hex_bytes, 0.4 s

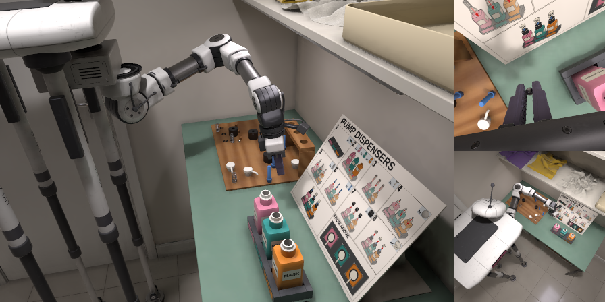R 120 564 819, 17 99 -1, -10 0 -100, 11. Base. Camera 703, -3 52 86, 100 6 0

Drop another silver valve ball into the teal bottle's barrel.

7D2C83634800800800EBC800800800
